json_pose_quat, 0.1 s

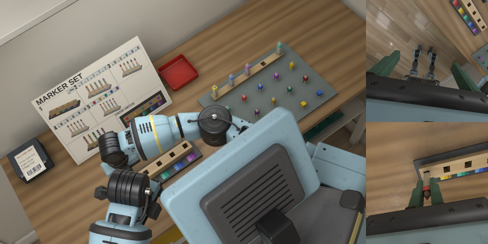R 650 -93 112, -1 1 -100, -50 -86 -1, 14. L 423 54 423, 0 0 -100, 0 -100 0, 110. Base. Camera 92 228 1481, 30 -36 -88, -89 -43 -13
{"right": {"position": [0.650, -0.093, 0.112], "rotation": [0.005, -0.965, 0.261, 0.004], "gripper": 0.014}, "left": {"position": [0.423, 0.054, 0.423], "rotation": [0.000, 1.000, 0.000, 0.001], "gripper": 0.110}, "base": [0.000, 0.000, 0.000]}

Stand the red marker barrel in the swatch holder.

{"right": {"position": [0.650, -0.092, 0.108], "gripper": 0.000}}
